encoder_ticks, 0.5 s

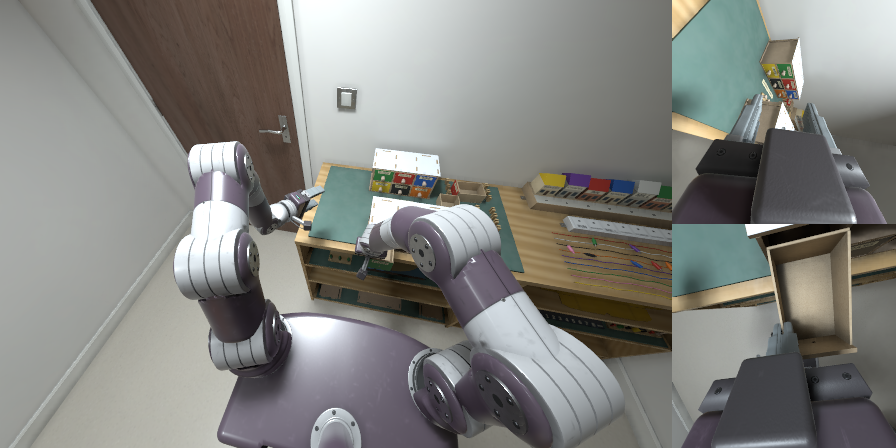R joints -32 1 67 84 -45 15 75, 410 -20 139, 34 0 -94, 0 -100 0, 2. L joints 20 25 37 106 -52 -65 84, 539 195 243, 83 -46 -31, 14 -37 92, 60. Torso joints 793. Base. Camera 14 16 829, 58 12 -81, 20 -98 0
1686,2056,2813,3004,1533,2219,2896,2,2279,2337,2471,3257,1451,1309,3005,60,793,0,0,2048

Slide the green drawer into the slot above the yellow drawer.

1694,2078,2792,2997,1544,2220,2876,0,2279,2337,2471,3257,1451,1309,3005,60,793,0,0,2048
